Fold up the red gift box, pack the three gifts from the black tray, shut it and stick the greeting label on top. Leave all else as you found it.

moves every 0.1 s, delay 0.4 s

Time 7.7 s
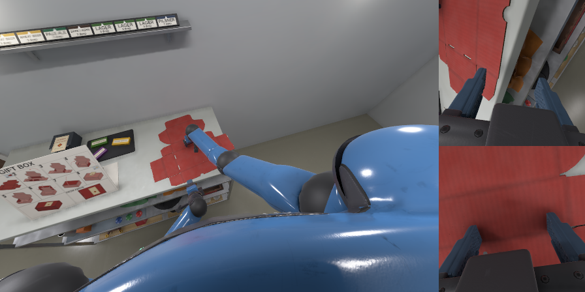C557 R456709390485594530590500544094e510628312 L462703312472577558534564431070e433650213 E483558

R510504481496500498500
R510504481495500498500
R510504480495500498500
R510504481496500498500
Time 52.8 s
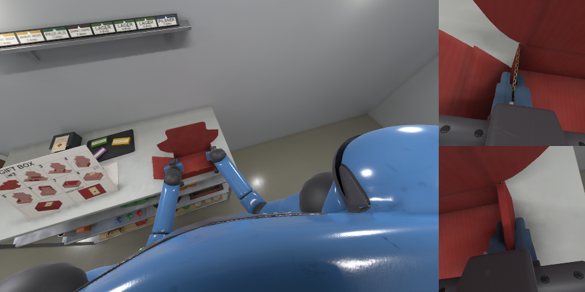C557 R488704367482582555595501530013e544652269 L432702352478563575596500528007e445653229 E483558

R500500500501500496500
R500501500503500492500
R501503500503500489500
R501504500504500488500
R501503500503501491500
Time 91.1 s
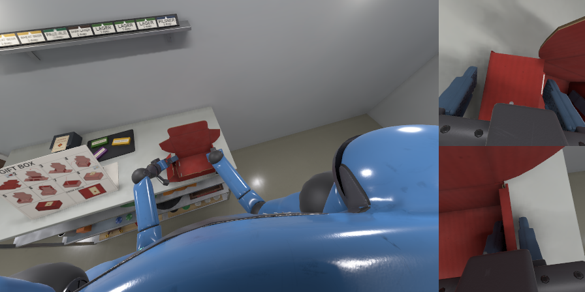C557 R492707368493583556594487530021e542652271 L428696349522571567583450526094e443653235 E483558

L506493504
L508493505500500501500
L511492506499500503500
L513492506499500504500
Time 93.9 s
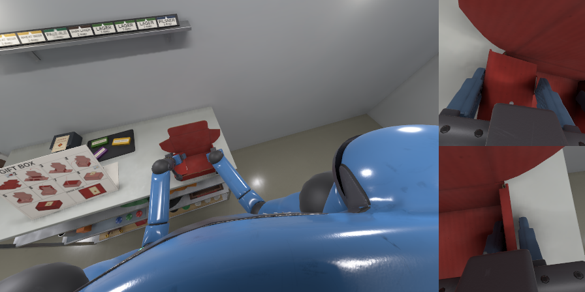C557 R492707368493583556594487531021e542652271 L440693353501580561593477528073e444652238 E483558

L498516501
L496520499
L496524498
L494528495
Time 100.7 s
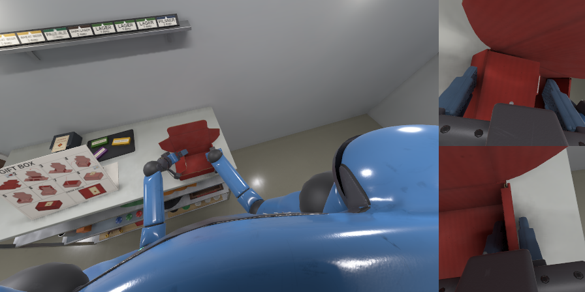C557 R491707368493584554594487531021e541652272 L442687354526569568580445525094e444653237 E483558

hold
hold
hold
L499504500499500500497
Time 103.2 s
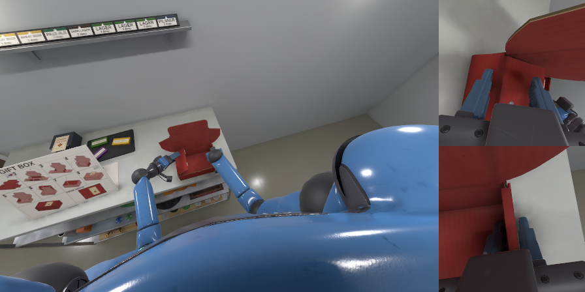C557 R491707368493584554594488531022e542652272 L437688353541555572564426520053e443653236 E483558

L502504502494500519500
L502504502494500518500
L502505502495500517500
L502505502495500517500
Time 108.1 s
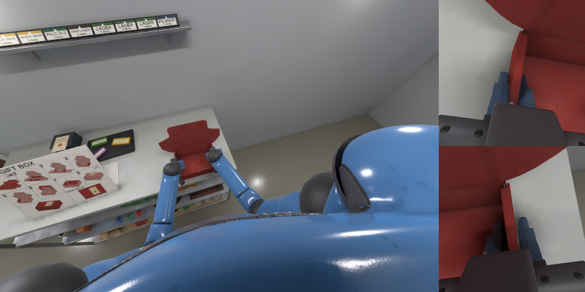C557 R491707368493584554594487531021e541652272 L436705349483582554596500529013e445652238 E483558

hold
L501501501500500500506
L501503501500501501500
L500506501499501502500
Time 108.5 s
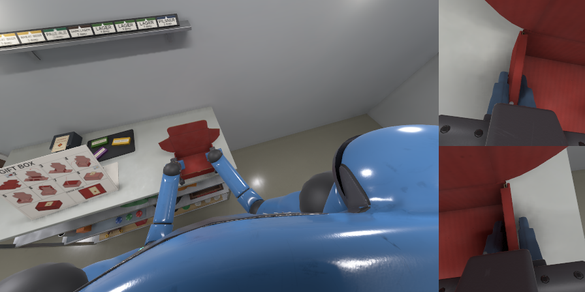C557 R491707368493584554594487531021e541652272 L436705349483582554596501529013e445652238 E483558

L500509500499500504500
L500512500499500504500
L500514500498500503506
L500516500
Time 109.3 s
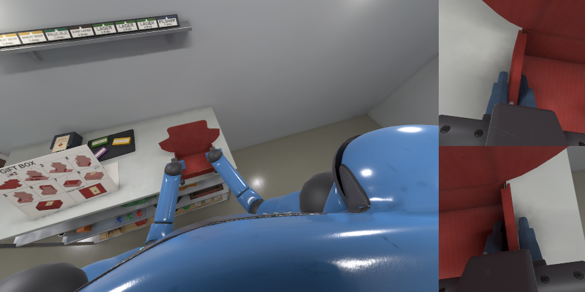C557 R491707369493583555594487531021e541652273 L436706350481582554596504528014e445652239 E483558

L500514501500500502509
hold
L500512501501500502509
L500512501501500502509
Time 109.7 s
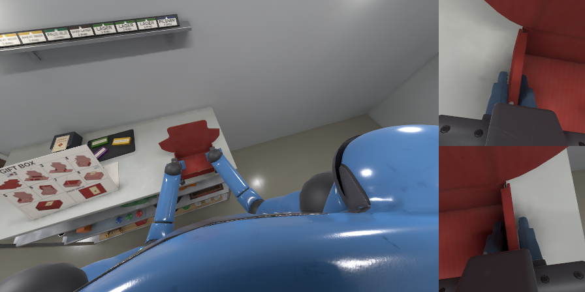C557 R491707369493584555594487531021e541652273 L436706350481582553596504528015e445652240 E483558

hold
hold
hold
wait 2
L499512501501500504510
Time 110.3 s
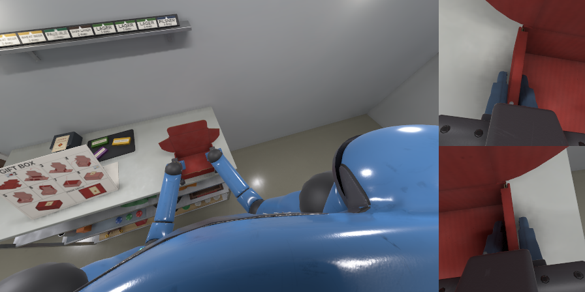C557 R491707369493584555594487531021e541652273 L436707350481583552596505528016e445652240 E483558

L498512501500500506505
L498513501500499507500
L498514501500499507500
L498514501500499506500
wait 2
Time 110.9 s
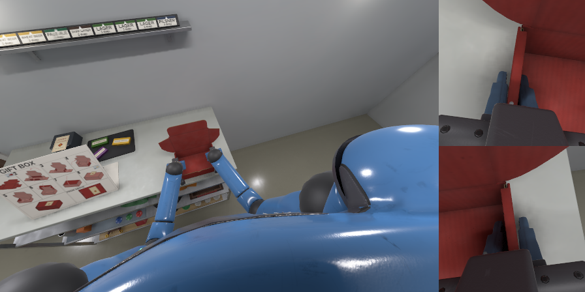C557 R491707369493584555594487531021e541652273 L435707350478583552596509527017e445652240 E483558

R504504496503501504540 L501505502503498499540
R505497492504502507540 L503495503504498495540
R503482494503502509540 L502480503505498494540
R500467497501500509540 L501465502505499494540
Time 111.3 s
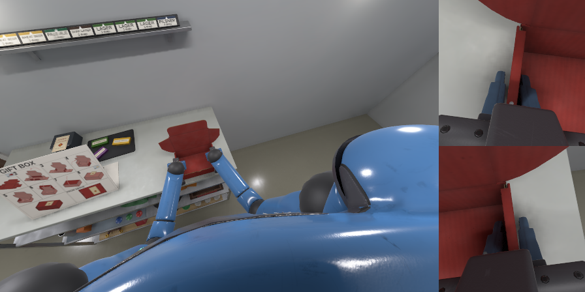C557 R491707369493584555594487531021e541652273 L435707350475583550596513527021e445652241 E483558

R499457498 L501457499503499496534
R501454498501500502500 L499455497
R511458496 L492459492
R524467494 L483467484
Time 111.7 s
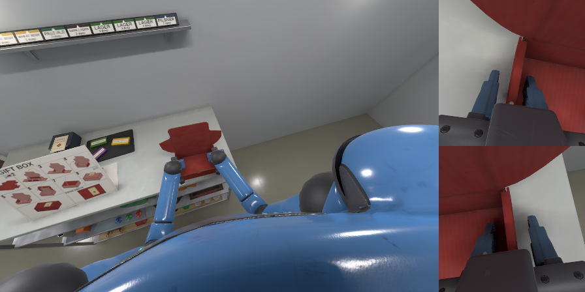C557 R492701365486582556596497528052e545652266 L436700348481583553596503528043e445652237 E483558

R537480491 L474479473500500500500
R546489488 L468488465
R550493486 L466493461
R546495487 L468494464
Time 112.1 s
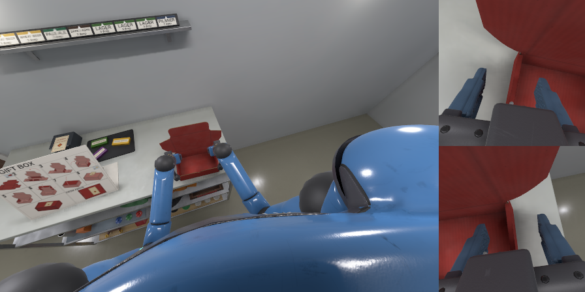C557 R496682364483581556596500529070e546653265 L434682346483582554596501529070e445652237 E483558

R528498492 L480497478500500500500
R509500499
hold
hold
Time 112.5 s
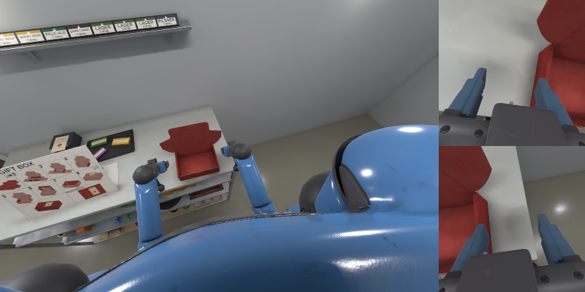C557 R515677359483581556596500529070e551652255 L420676331483582555596500529070e446653226 E483558

hold
hold
L500499497
R501500499
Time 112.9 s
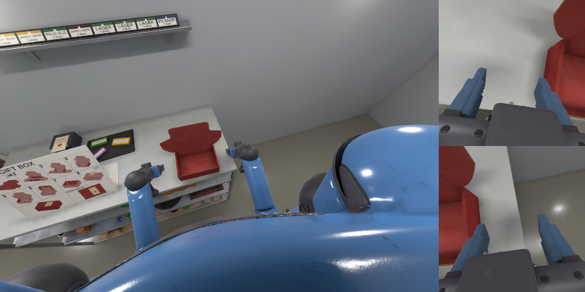C557 R520677358483581556596500529070e551652251 L417676327484582555596500529070e447652222 E483558

hold
R500501501
hold
hold
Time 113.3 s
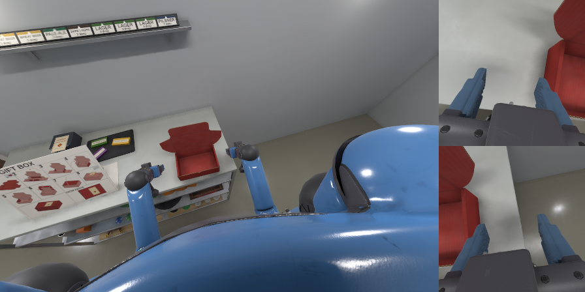C557 R520677358484581556596500529070e551652251 L417676327483582555596500529070e447652223 E483558

L478486493500492501506
L455474486500484502500
L446474481500481503500
L443479477499479503500
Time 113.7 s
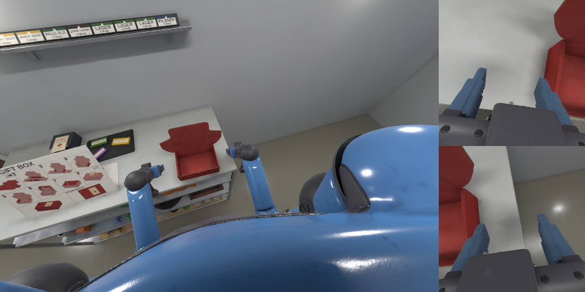C557 R520677358484581556596500529070e551652251 L417676327483582554596500529070e447652222 E483558

L444482473499477503500
L446483468500477503500
L448483463500477503500
L451483460500477503500
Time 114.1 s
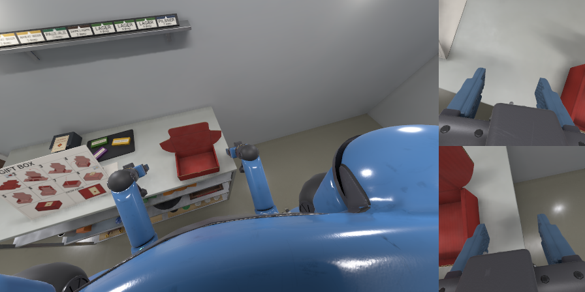C557 R520677358483581556596500529070e551652251 L398666321469581549587503550076e447653226 E483558

L455483456500476503500
L457483453500476503500
L461483450500476503500
L465483447500476503500
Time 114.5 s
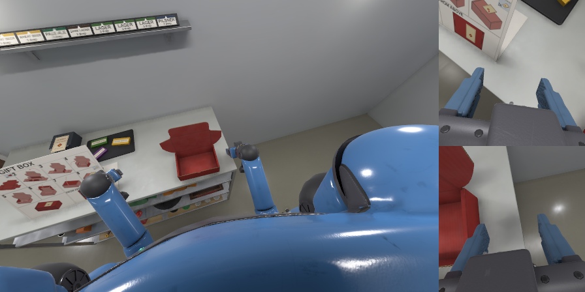C557 R520677358483581556596500529070e551652251 L374659306452580535565506576076e445653230 E483558

L469483445500476503500
L473482443500475503500
L478482441500475503500
L482483439500475503500
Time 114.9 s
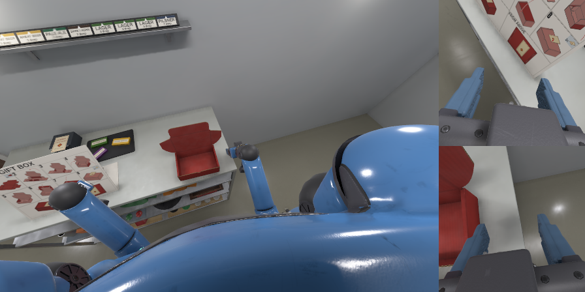C557 R520677358483581556596500529070e551652251 L356651285439578516534507594076e442653233 E483558

L486483438501475504500
L491483437501475504500
L497482437501474503500
L501483437501474503500
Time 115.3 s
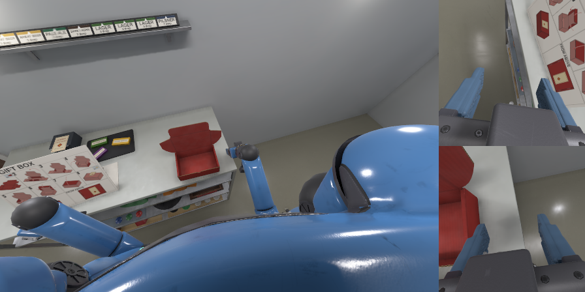C557 R520677358483581556596500529070e551652251 L345644260435575493497507600076e437652235 E483558

L506484437501474504500
L509484441501476504500
L507490464500485502500
L503496488
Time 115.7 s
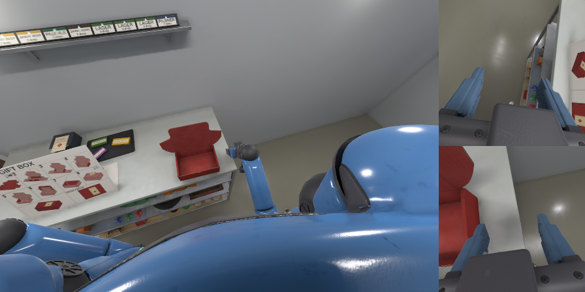C557 R520677358483581556596500529070e551652251 L342636232438573470460503592076e432652234 E483558

L501500499499498500500
hold
L500500500500500500500
hold
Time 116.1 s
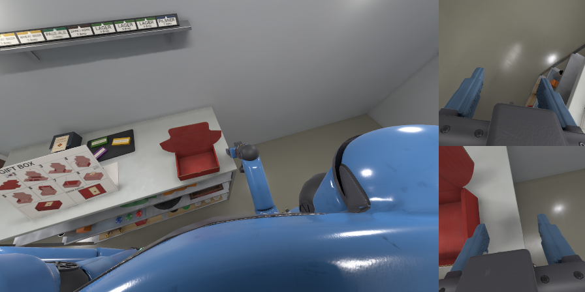C557 R520677358484581556596500529070e551652251 L345631213445571455437500577076e428651233 E483558

hold
hold
hold
L500500501
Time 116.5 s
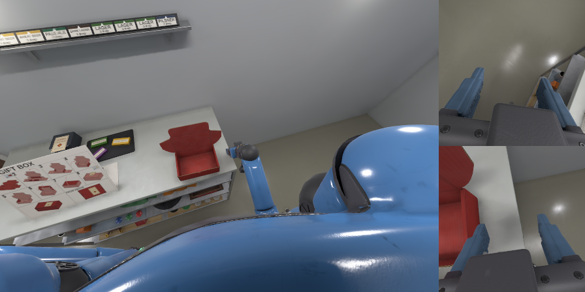C557 R520677358484581556596500529070e551652251 L345631212446571454436500577076e428651232 E483558

L499500502
hold
hold
hold
B500500498
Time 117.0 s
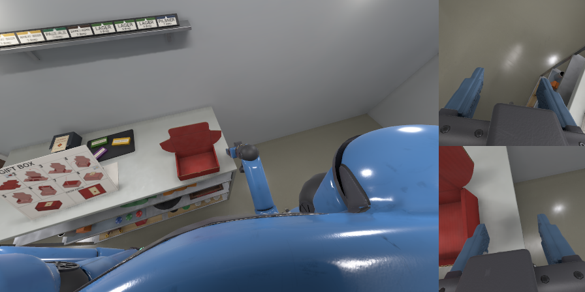C557 R520677358484581556596500529070e551652251 L345631212446571454436500577076e428651233 E483558

B499503492
B498506485
B497509478
B496512470
L499500499 B495516463
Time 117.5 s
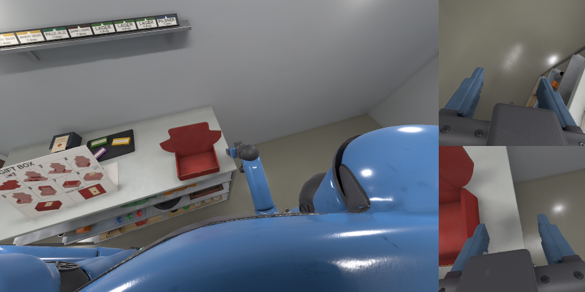C557 R520677358484581556596500529070e551652251 L345631213446571454436500577076e428651233 E483558

B494518456
B493520450
B493523443
B492526438
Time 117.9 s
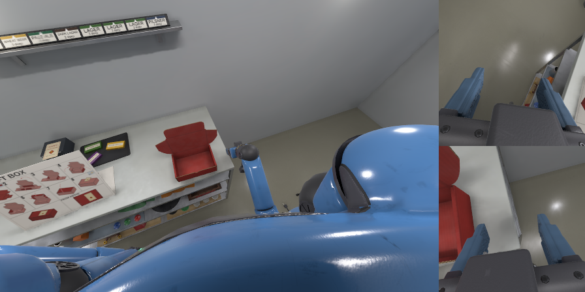C557 R520677358483581556596500529070e551652251 L345631213446570454436500577076e427651232 E483558

B492527434
B491529430
B491531425
B491532423
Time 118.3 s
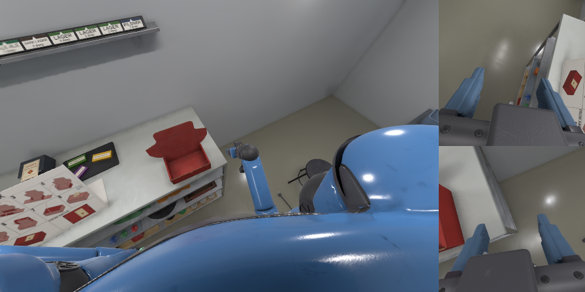C557 R520677358483581556596500529070e551652251 L345631213446571454436500577076e427651233 E483558

B491532422
B490533420
B490533418
B491533419
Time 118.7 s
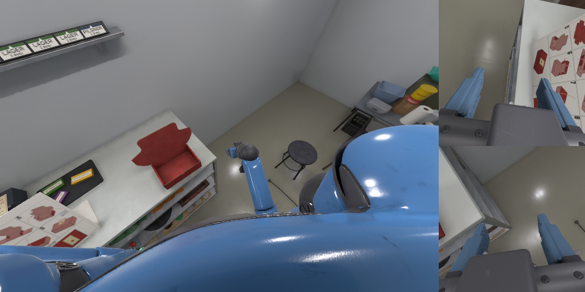C557 R520677358483581556596500529070e551652251 L345631213446571454436500577076e427651233 E483558

B491533420
B490533422
B490531424
B491529428
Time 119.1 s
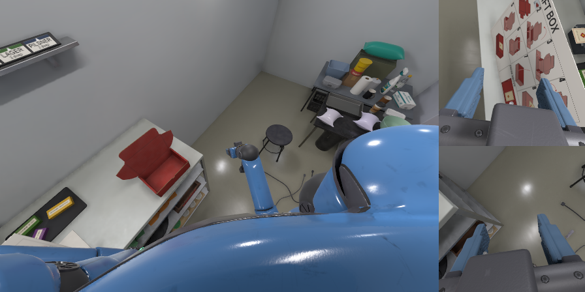C557 R520677358483581556596500529070e551652251 L345631213446571454436500577076e427651233 E483558

B492528431
B492527435
B493524441
B493522446
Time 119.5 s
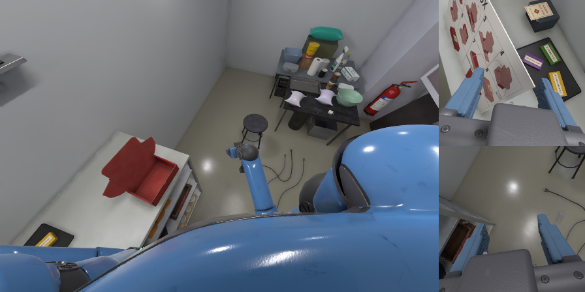C557 R520677358483581556596500529070e551652251 L345631213446571454436500577076e428651233 E483558

B494520452
B494517459
B495513466
B496511473
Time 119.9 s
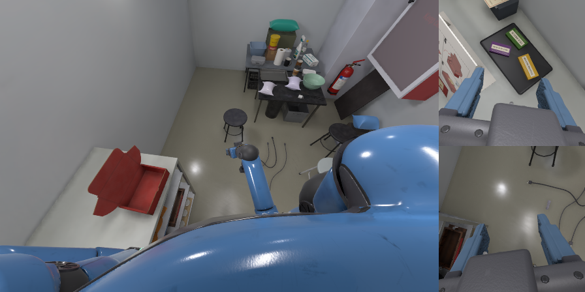C557 R520677358483581556596500529070e551652251 L345631213446571454436500577076e428651233 E483558

B498508481
B498505489
hold
hold
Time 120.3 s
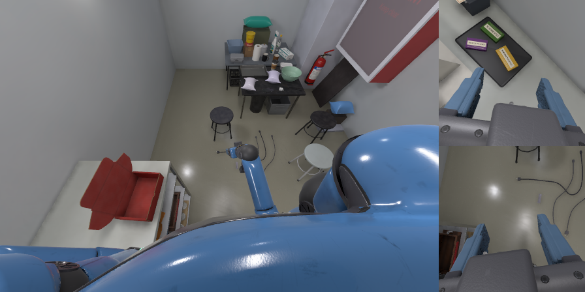C557 R520677358484581556596499529070e552652251 L345631213446571454436500577076e428651233 E483558

hold
hold
hold
hold
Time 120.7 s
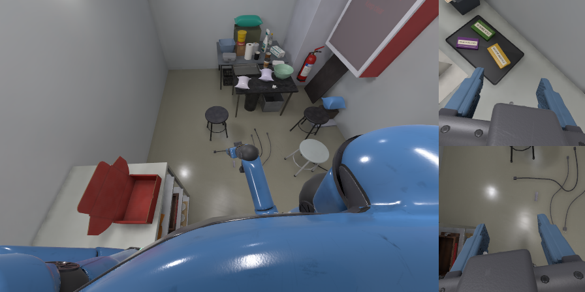C557 R520677358484581556596500529070e552652251 L345631213446571454436500577076e428651233 E483558

R500501500 L500501500
R500505500e500506500 L500506500e500506500
R500513500e500514500 L500513500e499514500
R500521500e500519500 L500520500e501520500
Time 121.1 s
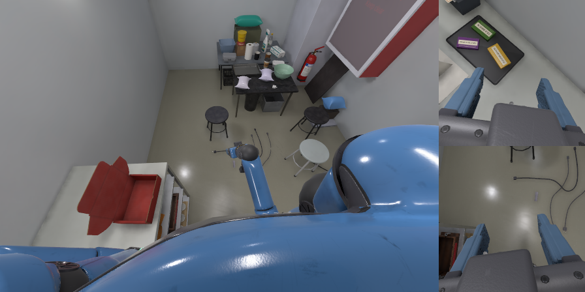C557 R520677358483581556596500529070e551652251 L345631213446571454436500577076e427651233 E483558

R500524500e500520499 L500523500e503521500
R500523500e500520499 L500523500e503521500
R500519500e500520500 L500519500e500520500
R500512500e500519501 L500512500e494518501
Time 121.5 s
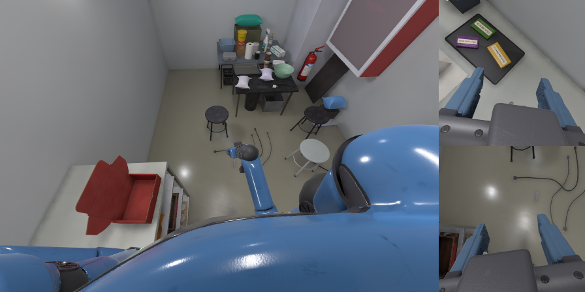C557 R520677358484581556596500529070e551652251 L345631213446571455436500577076e428651233 E483558

R500504500
hold
hold
hold
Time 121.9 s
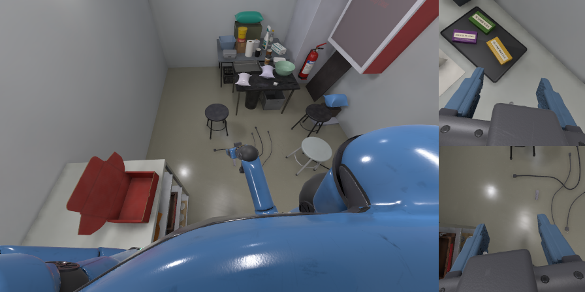C557 R520678358484581556596500529070e551652251 L345632213446571454436500577076e429651232 E483558

hold
E504500
E519499
E544497
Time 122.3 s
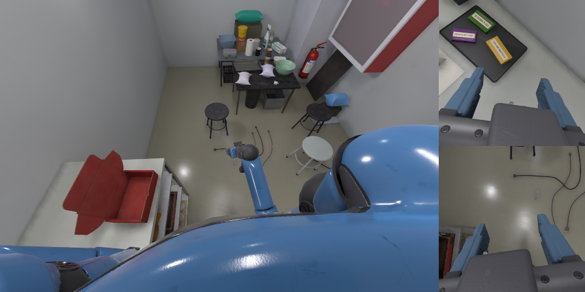C557 R520677358484581556596500529070e551652251 L345631213446571454436500577076e427651233 E483558

E573495
E602494
E627493
E646492
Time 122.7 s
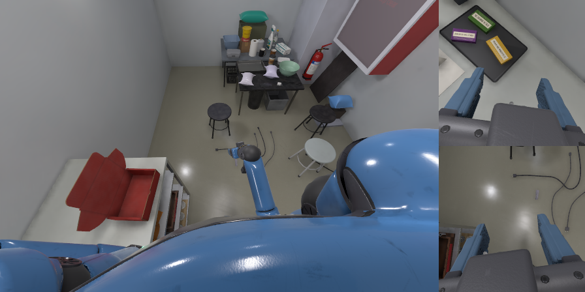C557 R526677357486581557597500524070e552652249 L344631220444571457439500580076e428651236 E485558

E658491
E662490
E658490
E647491
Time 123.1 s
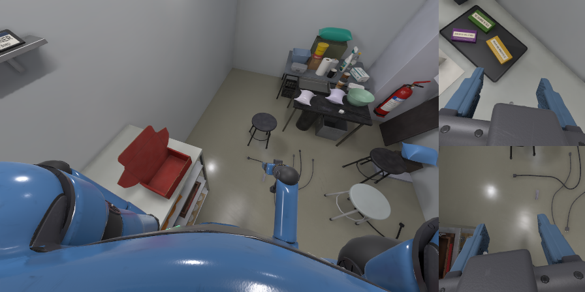C556 R577677333513581557598500479070e553652224 L354631290431571486481500598076e436651267 E512556

E629492
E605494
E575496
E543498
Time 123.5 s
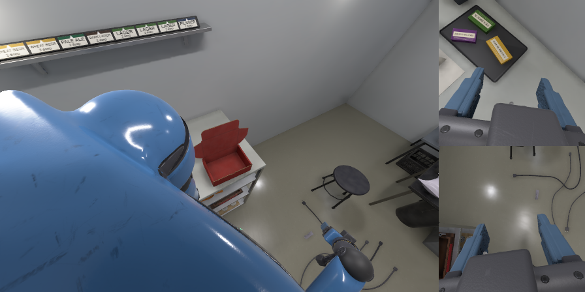C553 R623678258547581535561500421070e534653192 L425632371438571535549500587076e473652301 E552554

hold
hold
hold
hold
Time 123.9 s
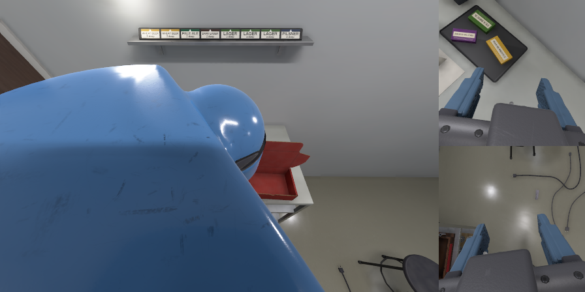C552 R621678203558581512520500402070e513654181 L492633390459571558582500557076e505653306 E578552

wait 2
L488515513498493498500
L477530525496485495500
L472535528496482495500
L472535527497482495500
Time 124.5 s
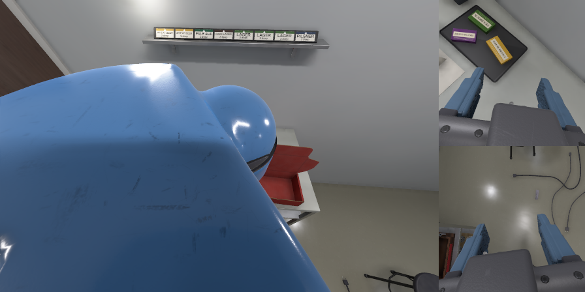C552 R620679198558581509516500401070e510654180 L498633390462571560584500554076e508653305 E580552

L472536525497483495500
L472535524496483494500
L472534525497483494500
L472534525497483495500
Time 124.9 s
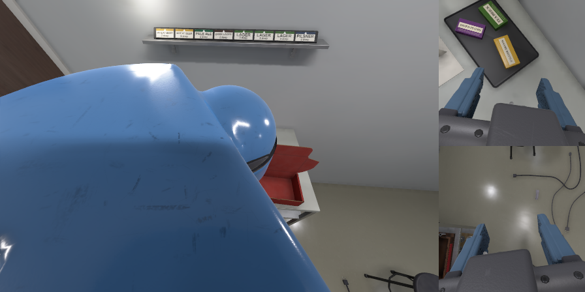C552 R620679198558581509516500401070e510654180 L489645400455576547571499571076e507652310 E580552

L473536524497483495500
L474538522497484495500
L479543515497487496500
L485543509498491498500
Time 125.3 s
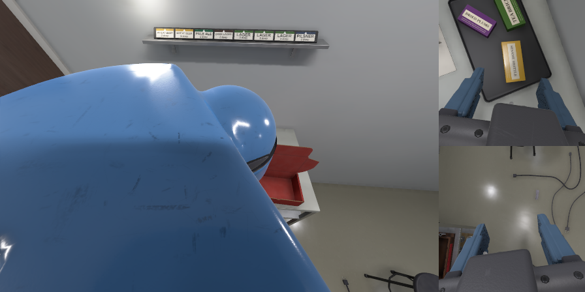C552 R620679198558581509516500401070e510654180 L476661411451582530549498587076e504648320 E580552

L493526504500496499500
L498507501
R500500499 L500501499
L500500499500500500500
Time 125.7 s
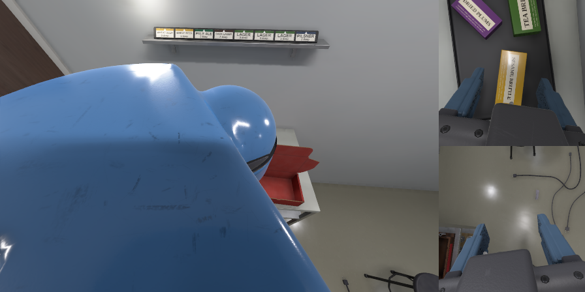C552 R620678197558581509516500401070e510653180 L466679419452586514529501596076e500643331 E580552

L500502500
L501515502
L502528502500499500500
L501526501
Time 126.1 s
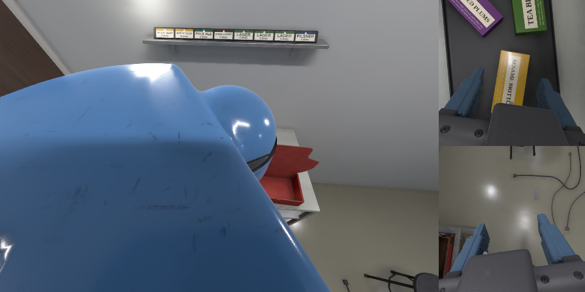C552 R620679198558581509516500401070e510654180 L465684419452587513527500596076e499643333 E580552

L500516500
L500507499
hold
hold
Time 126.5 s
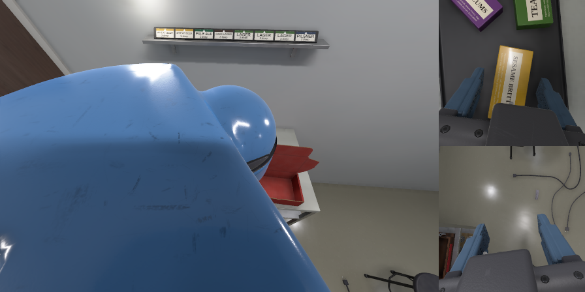C552 R620678198558581509516500401070e510654180 L465692420451587512526501597076e500643333 E580552

hold
hold
hold
hold
